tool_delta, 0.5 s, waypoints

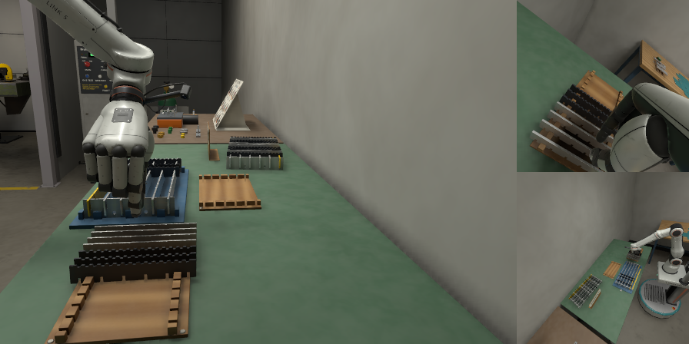R -225 256 689, 0 100 -1, 13 -1 -99, 2, tips 21 50 176, 22 83 178, 9 62 105, -14 57 94, -30 55 85. Base. Camera 344, 1 26 96, 100 -2 0

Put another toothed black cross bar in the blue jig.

R514616511500501499501t500501500i500499500m500500500r500500500l500500500 B500500500
